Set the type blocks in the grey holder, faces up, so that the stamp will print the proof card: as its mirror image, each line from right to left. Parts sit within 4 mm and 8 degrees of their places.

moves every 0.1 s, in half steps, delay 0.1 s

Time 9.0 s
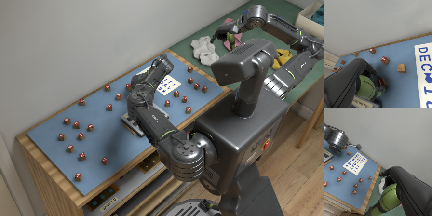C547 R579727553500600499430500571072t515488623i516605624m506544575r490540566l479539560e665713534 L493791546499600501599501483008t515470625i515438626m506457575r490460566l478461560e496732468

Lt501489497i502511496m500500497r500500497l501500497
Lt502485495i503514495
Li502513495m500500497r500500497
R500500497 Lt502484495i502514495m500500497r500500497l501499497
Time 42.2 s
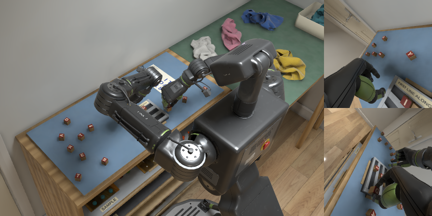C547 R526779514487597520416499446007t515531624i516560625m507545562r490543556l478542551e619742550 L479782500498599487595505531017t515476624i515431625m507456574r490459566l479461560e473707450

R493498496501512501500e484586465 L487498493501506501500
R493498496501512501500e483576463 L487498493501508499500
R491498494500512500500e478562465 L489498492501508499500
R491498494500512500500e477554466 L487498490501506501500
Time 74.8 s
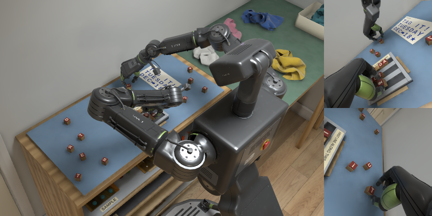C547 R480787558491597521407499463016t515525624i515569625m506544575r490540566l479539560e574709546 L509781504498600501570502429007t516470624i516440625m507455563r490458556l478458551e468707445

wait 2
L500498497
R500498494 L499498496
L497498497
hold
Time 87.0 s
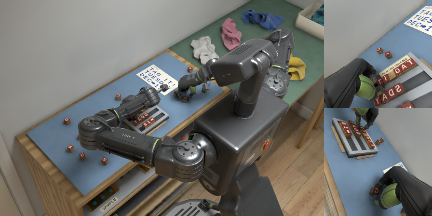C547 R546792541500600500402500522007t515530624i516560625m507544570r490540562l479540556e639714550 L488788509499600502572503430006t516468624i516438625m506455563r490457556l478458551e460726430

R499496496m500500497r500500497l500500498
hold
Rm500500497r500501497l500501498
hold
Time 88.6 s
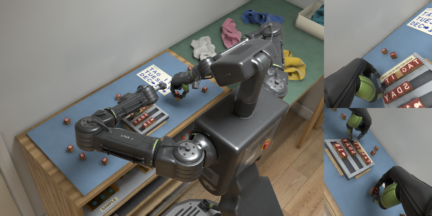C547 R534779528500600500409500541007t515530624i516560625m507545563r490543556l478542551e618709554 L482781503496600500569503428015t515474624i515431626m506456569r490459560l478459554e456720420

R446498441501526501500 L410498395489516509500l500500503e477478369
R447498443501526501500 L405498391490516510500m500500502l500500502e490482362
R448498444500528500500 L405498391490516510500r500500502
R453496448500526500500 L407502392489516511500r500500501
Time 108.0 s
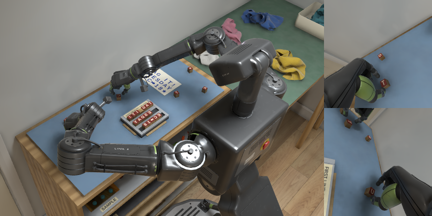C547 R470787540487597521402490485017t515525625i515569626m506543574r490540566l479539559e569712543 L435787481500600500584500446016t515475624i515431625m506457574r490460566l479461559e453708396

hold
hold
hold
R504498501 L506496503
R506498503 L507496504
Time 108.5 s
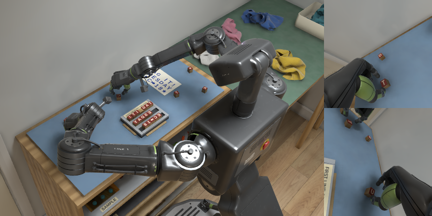C547 R470787540487597522402490485017t515525625i515569626m506543574r490540566l479539559e569712543 L435787481500600500584500446016t515475624i515431625m506457574r490460566l479461559e453708396

hold
hold
hold
R501510496500498500500t500506500i500494500 L501510501t500495500i500505500
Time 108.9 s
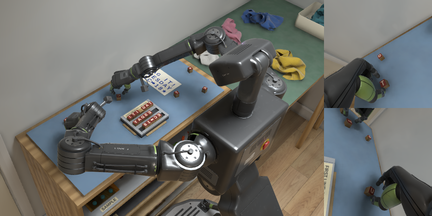C547 R470787540487597522402490485017t515525625i515569626m506543574r490540566l479539559e569712543 L435786481500600500584500446016t515475624i515431625m506457574r490460566l479461559e453708396

R501522496500496500500 L500522503
R501522499500496500500t500506500i500494500 L501520501i500505500
R501514501t500505500i501494500 L503510500t500496500i501505500
Rt500505500i501494500 L503504500501500501500t500496500i501505500
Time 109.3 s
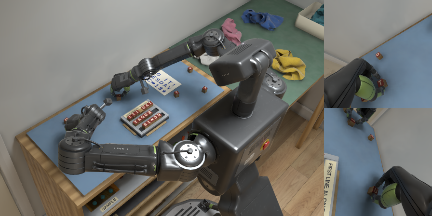C547 R469792540486597521402490483008t515531625i515564626m506543574r490540566l479539559e568714543 L435791482500600500584500446009t515471624i515436625m506457574r490460566l479461559e453710398

Rt500503499i500495499 Li501505500
Rt501509497i501491497m500500498r500500498l500500498 Lt500498499i500503499
Rt501514495i502486495m500500497r500500497l501500497 Lt501492497i501508497m500500498r500500498l500500499
Rt501515495i502486495m500500497 Lt501487496i501513495m500500497r500500497l500500497
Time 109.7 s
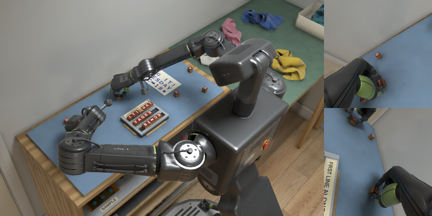C547 R470792540486597521402490483007t515531625i515562626m506544573r490540565l478539559e568715543 L435791482499600501584501446007t515470624i516438626m506457574r490460566l479461559e453711398

R504498499t501516495i502485495m500500497r500500497l501501497 Lt501486496
Rm500500497r500500497 L501498499i502513496m500500497r500500497
Rt502516495m500500497l501501498 Lm500500497r500500497l501499498
Rm500500497r500500497l500500498 Lm500500497l501499498
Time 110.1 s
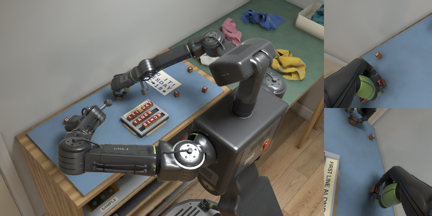C547 R470792540486597521402490483006t515532624i515561626m507544569r490540561l479540555e568715543 L435791482499600501584501446006t515469624i516439625m506456571r490460562l479461556e453711398

Lm500500497r500500497l501499498
Rm500500497r500501497l500500498 Lm500500497l500500498
Lm500500497r500499497l500500498
R503492500
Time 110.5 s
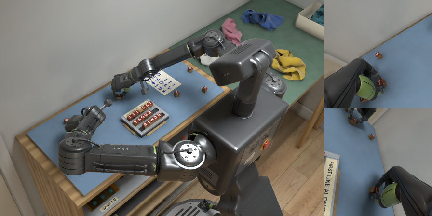C547 R470792540486597521402490483006t515532624i515561626m507544566r490540558l479540553e568715543 L435791482499600501584501446006t515469624i516439625m506456567r490460559l479460554e453711398

R503482500m500500497r499501498l500501499 Lm500500497r500499498l500499498
R510470493500506500500
R522460486500514500500
R545456474499528499500e533484518 Lm500499498r500499499l500499499
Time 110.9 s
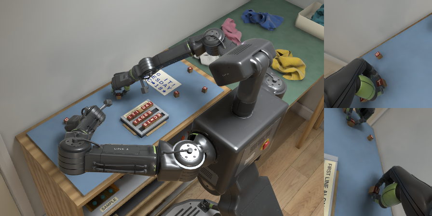C547 R471788539487597522401490486006t515532624i515561626m507544563r490541557l478541552e570711544 L435791482499600501584501446006t515469624i516439625m506456564r490459557l478459552e453711398

R569458458500546497500m500501500r500502499l500501499
R586464449500560497500
R595478442499570499500 Lr499499499
R601494439500574497500 L501498499
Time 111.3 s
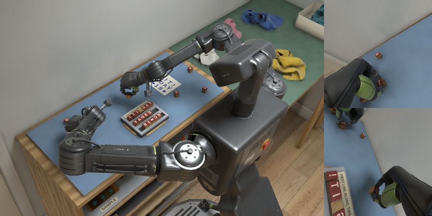C547 R487780530497597524403491523006t515532624i515561626m507545563r490543556l478542551e576709547 L435791482499600501584501446006t515469624i516439625m506455563r490458556l478458551e453711397

R600500441500572497500
R588502449500562497500
R562510465499544496500
R537514480499526496500
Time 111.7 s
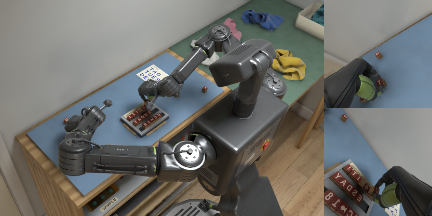C547 R507780519509597523425492566006t515532624i515561626m507545563r490543556l478542551e571711544 L435791481499600501584501446006t515469624i516439625m506455563r490457556l478458551e453711397

R518510490
R508502497500502497500
hold
hold
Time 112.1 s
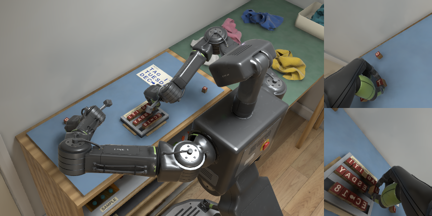C547 R510781517512597521430493572006t515532624i515561626m507545563r490543556l478542551e570712544 L435791481499600501584501446006t515469624i516439625m506455563r490457556l478458551e453711397

hold
hold
R500500500
hold
R501500499
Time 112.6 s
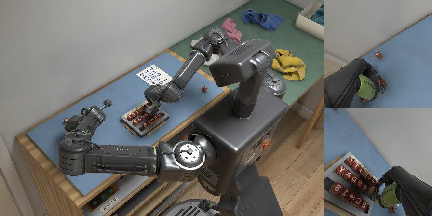C547 R510782517513597521430493571006t515532624i515561626m507545563r490543556l478542551e570712544 L435791481499600501584501446006t515469624i516439625m506455563r490457556l478458551e453711397

hold
Lt503486496
hold
R504508499
R504520499
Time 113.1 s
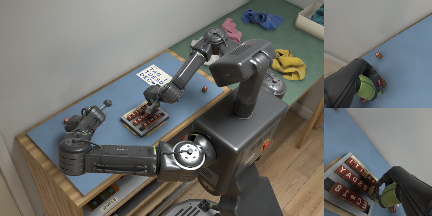C547 R510782517513597521430493571006t515532624i515561626m507545563r490543556l478542551e569712543 L435791481499600501584501446006t516469624i516439625m506455563r490457556l478458551e453711397

R503524497497498500500
R500520497
R500516497500500500500
R500514497
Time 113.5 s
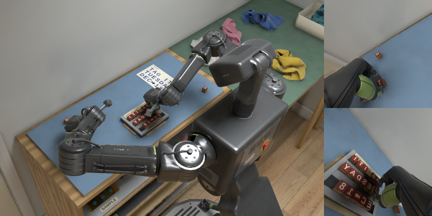C547 R510787516513597520430494571006t515532624i515562626m507545563r490543556l478542551e569715543 L435791481499600501584501446006t516469624i516439625m506455563r490457556l478458551e453711397

R501508499
hold
hold
Rt502509497i502491497 L503488500
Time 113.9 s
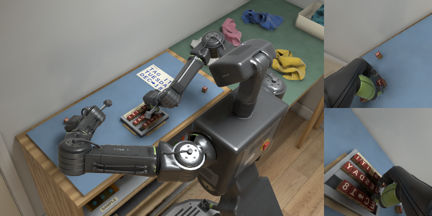C547 R509788516513597521430494571006t515532624i515562626m507545563r490543556l478542551e568716543 L435791481499600501584501446006t516469624i516439625m506455563r490457556l478458551e453711397

Rt500501500i500498500 L503476500
Rt500498500i500502500 L503462500e501480496
R503496500t500496500i499503500 L503454500e503472494
R503486500t500492500i500506499m500500502r500499501l500499501 L503454500t501486496
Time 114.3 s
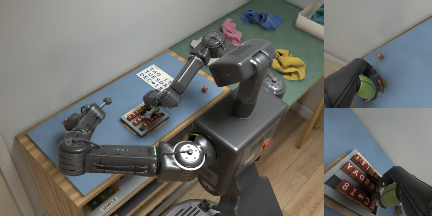C547 R509788516513597521430494571009t515531624i515564626m507545563r490543556l478542551e568716543 L435785481499600501584501446006t516469624i516439625m506455563r490457556l478458551e453707396

R506474503t501492500i500506499m500501504r500499502 L503460500
R511468514499510501500t500495500i500504500m500499507r500498506l501498505 L503472500
R520472531497522503500t500499500i500501500m499500506r500499504l501499504 L504490501
R536482563496540504500i500499500m499499505r500497504l501499506 L519498510500502500500
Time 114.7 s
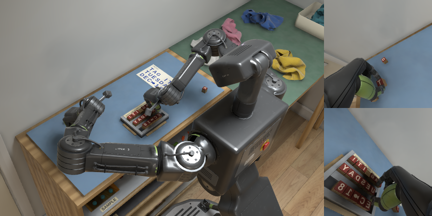C547 R511784518514597519434494575019t515524624i515570625m507545568r490541559l478540554e571713544 L435779481499600501584501446006t516469624i516439625m506455563r490457556l478458551e454705395

R552492590494556506500r500499505 L540498519500504500500
R564498607493566507500m500500502l500499504 L577496539500506500500
R569498612494572509500m500500502l500500502 L607496554500508500500e502492566
R569498612497574509500m500500502l500500501 L624498562500510500500e508490589
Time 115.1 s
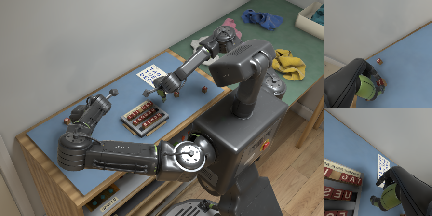C547 R522782538515599508472496596018t515524624i515569625m506544572r490540565l478539559e586714551 L447779488500600501582501443006t516469624i516439625m506455563r490457556l478458551e454704404

R569498612497574509500r500500501 L631498566501510501500e515494602
R569498612499574510500m500500502 L635498568501510501500e524500610
R569498609502572510500m500500501 L634498566500510500500e535502616
R569498609502572510500 L632496568500510500500t500487496e545502614
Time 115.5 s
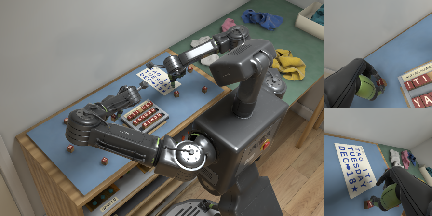C547 R537782562510600499529498596017t515524624i515569625m506544574r490540566l478539559e599716554 L476779502499600502577502437006t516469624i516439625m506455563r490457556l478458551e459703427

R568500608503572508500 L631498566500510500500e557508614
R565508602506570508500 L627498562500510500500e562514605
R558518593506562508500 L615498557503510500500e563512590
R543520565504544504500 L583508539e550516563
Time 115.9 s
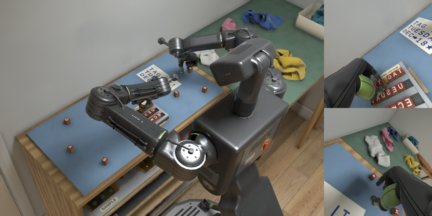C547 R551784586502600498574500567017t515524624i515569625m506544574r490540566l478539559e604718555 L504778517499600501573502431006t515468624i516439625m506455563r490457556l478458551e473705450

R526514536504528501500 L550512521500504500500e533516538
R509504514504512501500 L520508508e519506518
Le506502506
hold
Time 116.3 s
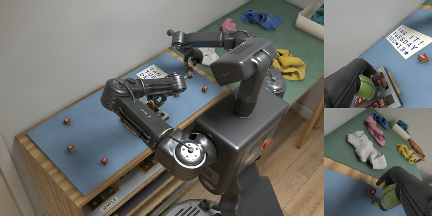C547 R556788594500600499585501552017t515524624i515569625m506544574r490540566l478539559e604720555 L514781522499600501571502429006t515468624i516439625m506455563r490457556l478458551e477707456

R500496497500500500500
R500500497 L500500497
hold
hold
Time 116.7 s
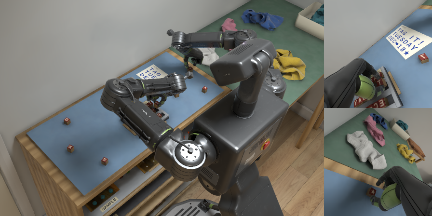C547 R556787594500600499585501552017t515524624i515569625m506544574r490540566l478539559e603720555 L514781522499600502571502429006t515468624i516439625m506455563r490457556l478458551e477707456

hold
R499496496 L499498496
R497494494 L497498494
hold
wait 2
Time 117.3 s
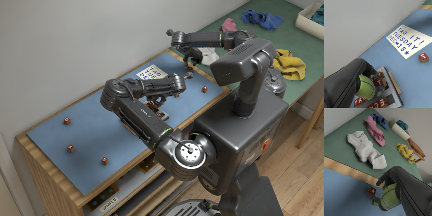C547 R555787594500600499585501552017t515524624i515569625m506544574r490540566l478539559e603720555 L513781522499600502571502429006t515468624i516439625m506455563r490457556l478458551e477707455

R501512499t500504500i500496500 L500504497499502499500
R503524500 L500512497499502496500
R503520500t500504500i500495500 L496514493
R500510500t500504500i500495500 L493510490
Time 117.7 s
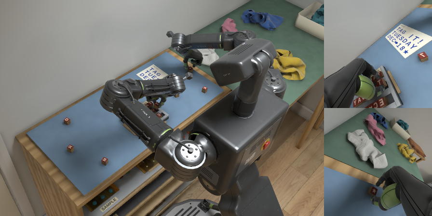C547 R556791594500600499585501552013t515528624i515566625m506544574r490540566l478539559e603722554 L513783522501600501570500429006t515468624i516439625m506455563r490457556l478458551e476709455

Rt500504500i500495500 L494512492
Ri500495500 L499516496
Rt500500499i500498500 L501514499
R500498497t501505498i501494498m500500499r500500499l501500499 L501512499
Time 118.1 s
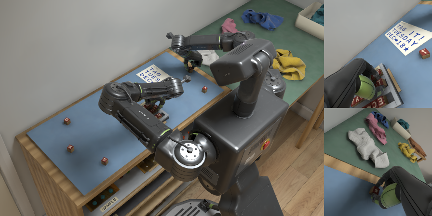C547 R555792594500600499585501552008t515530625i515562626m506544574r490540566l478539559e603722554 L512786521501600501570500429006t515468624i516439625m506455563r490457556l478458551e476711454

Rt501511497i502489496m500500497r500500497l501500497 L501506499
Rt501514496i502487495
Rm500500497r500500497
Rt501514496m500500497r500500497l501500498
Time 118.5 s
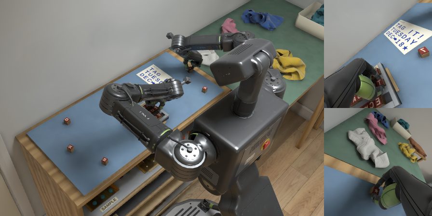C547 R555792594500600499585501552007t515530624i516560625m506544572r490540563l479539557e602722554 L512788521501600501570500429006t515468624i516439625m506455563r490457556l478458551e476712455

R500496497m500500497l501500498 Lt501490497i501510497
R500486497m500500497r500500497l500500498 Lt500497499i500503499
R500474497m500500497r500500497l500500498 Lt500501500i500499500
R500462497 L500496497t500503500i500497500
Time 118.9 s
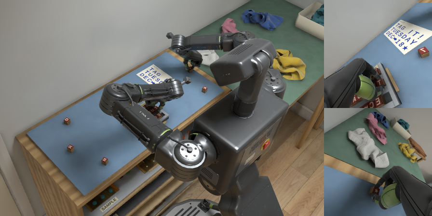C547 R555790594500600499585501552007t515531624i516561625m506544568r490540560l479539555e603721554 L513788521501600501570500429007t515469624i515438625m506455563r490457556l478458551e476712455

R500456494m500500497r500501498l500501498 L499494499t500505500i500495500
R493454482500492500500 L499484499t500506500i500494500m500501505r500500503l500502504
R478458462500482500500m500500497r500501498l500501498 L497474497500502500500m500501504r500501504l500501503
R459472427501466499500 L483470492499508501500t501502500m500500506r500502507l501502506
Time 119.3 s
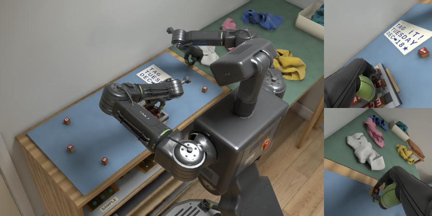C547 R554781592499600499583501556007t515531624i516561625m506544565r490540558l479540552e605717555 L512786521501600501570500428015t515474624i515432625m506456565r490458557l478459553e475710454

R442490399501450499500 L462472488499514501500m500500506r500501504l500500503e476470468
R432498381500442500500m500501499r499502499l500501499 L428482483497528503500m500500503r500499504l500500503
R428498374500438500500 L394492477496542507500m500500502r500500502l500500502
R426496369500436500500 L374498472494550509500m500500502r500500502
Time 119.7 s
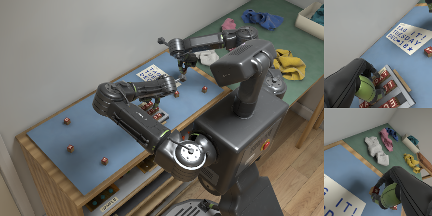C547 R542779569500600500556500583007t515531624i516561625m507545563r490541556l478541551e600716554 L500781519498600499557500418017t515476624i516431625m506456570r490458563l478460557e466705441

R428498371500438500500e436470488 L370500470494552509500e451486402
R431498376499438499500e429468484 L372498470497552509500m500500502r500500501l501500501e465482413
R435498383499442499500e432486481 L379498472499552510500m500500502r500501501e476482427
R446500397499450501500 L398500476499544510500m500500502e490480453
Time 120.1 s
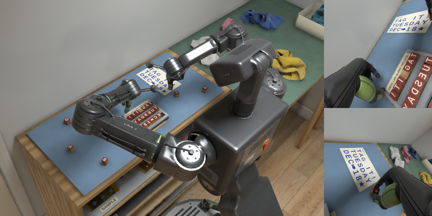C547 R526779542501600501511499599007t515531624i516561625m507545563r490542556l478542551e586712551 L472781512491600497522500402017t515476624i516431625m506456572r490459565l478460559e458701422

R455498414499458501500 L413498480500536508500r500501501l500501501e495484470
R459498424499462501500 L423496484502534507500e491508472
R458498426500462500500 L423496484502534507500e484542462
R459498424500462500500 L423498484502534507500e483570461
